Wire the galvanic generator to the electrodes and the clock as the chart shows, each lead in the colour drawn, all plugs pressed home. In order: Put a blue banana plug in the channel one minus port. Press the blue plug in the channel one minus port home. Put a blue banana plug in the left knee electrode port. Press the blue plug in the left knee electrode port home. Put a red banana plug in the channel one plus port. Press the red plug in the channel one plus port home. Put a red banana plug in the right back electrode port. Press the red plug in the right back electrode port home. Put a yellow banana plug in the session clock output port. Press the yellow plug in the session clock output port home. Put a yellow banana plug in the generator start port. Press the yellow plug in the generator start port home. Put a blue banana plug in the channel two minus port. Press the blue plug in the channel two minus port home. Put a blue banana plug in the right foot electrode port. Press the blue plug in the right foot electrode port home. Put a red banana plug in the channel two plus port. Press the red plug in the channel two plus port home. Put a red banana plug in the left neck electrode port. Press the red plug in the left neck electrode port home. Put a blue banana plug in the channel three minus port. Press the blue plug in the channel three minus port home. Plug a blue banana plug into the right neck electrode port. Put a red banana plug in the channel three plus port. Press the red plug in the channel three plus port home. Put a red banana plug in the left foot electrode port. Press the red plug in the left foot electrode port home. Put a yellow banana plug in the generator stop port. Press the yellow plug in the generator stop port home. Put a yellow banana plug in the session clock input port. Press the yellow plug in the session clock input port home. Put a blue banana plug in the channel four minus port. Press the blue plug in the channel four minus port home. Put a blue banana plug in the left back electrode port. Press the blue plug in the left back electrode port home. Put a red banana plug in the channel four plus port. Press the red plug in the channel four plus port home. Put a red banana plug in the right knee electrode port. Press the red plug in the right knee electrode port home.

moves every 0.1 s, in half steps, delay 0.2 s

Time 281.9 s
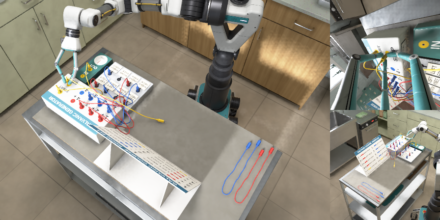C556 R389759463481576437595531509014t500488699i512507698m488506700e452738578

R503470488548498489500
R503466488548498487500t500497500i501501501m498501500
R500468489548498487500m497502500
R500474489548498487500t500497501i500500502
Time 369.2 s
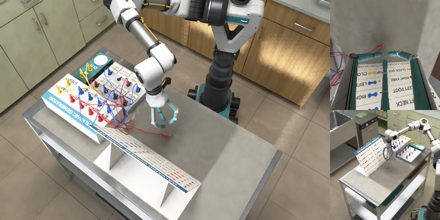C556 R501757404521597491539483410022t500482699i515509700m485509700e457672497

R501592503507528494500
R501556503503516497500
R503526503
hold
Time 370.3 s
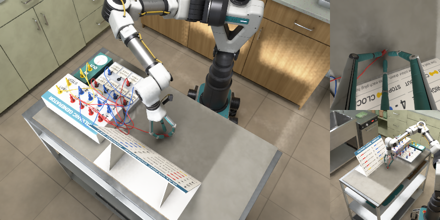C556 R501778404524597492517487402022t500482699i515509700m485509700e453683494

R501516509500474500500
R500516511500474500500
R501516507500480500500
R503514503
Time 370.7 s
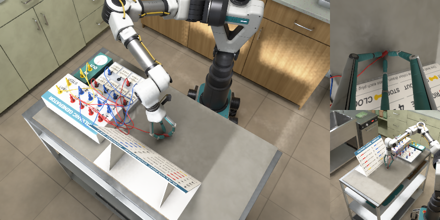C556 R500780406525597495530487405022t500482699i515509700m485509700e453685493

R508510501
R511506500
hold
hold
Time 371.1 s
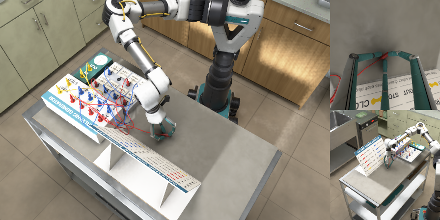C556 R501782406525597496534487407022t500482699i515508699m485509700e453686492

hold
Rt500505500m504497500
hold
Rt500505500m505497500
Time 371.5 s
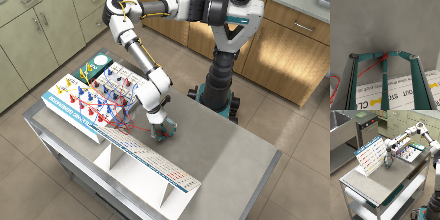C556 R501783406526597496534487407022t500482699i515509699m485509700e453686492

Rt500505500m505497500
Rt500502500i498499500m503498499
Rt500502499i497498499m504498498
R504500501
hold
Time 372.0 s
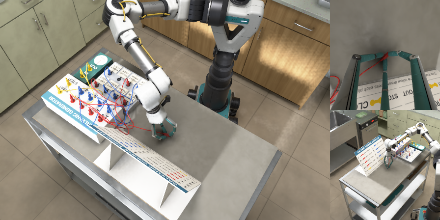C556 R501783406526597496534487407016t500488700i515509699m489507700e453686492

Ri497499500
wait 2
R501482503t500508497i490495497m510494496
R501460503497496501500t500513495i484491494m516490493e500484511
R503432503491484501500t500513495i483491494m517490492
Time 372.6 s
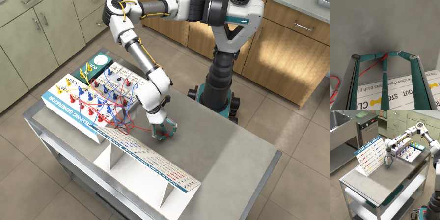C556 R502782406526597496534487407015t500488699i514508699m490506700e453686492

R503414503484472502500t500513495i482490493m518489492
R503404503480464503500t500514495i480489492m519488491
R502400505477460504500t500514495i479488491m520487491e488482541
R501398507477460504500e488484541
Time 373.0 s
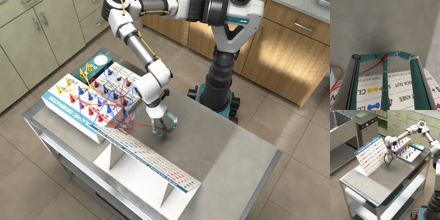C556 R502772406525596493544482412012t500490698i513508699m491506699e453683495

R499396508476460506500e490482541
R493400519476460506500e486492546
R484404528476458507500e483496554
R471416545477458508500
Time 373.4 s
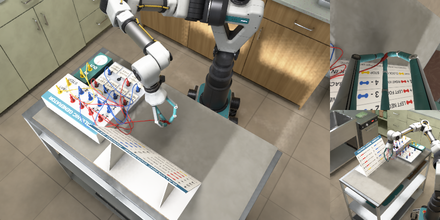C556 R501752406526595484566471431011t500490698i513508699m491506699e450679504

R462430558477460508500
R450452571477460508500
R446468577477460510500
R441480582476460512500
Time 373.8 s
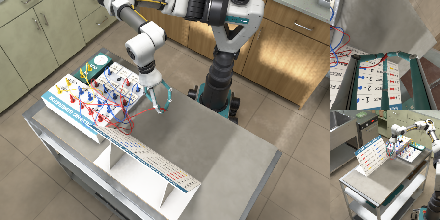C556 R496740413526594478580466451011t500490698i513508699m491506699e447680514

R441488582478460513500
R441492584478460513500
R443494585478462513500
R443494585477462515500
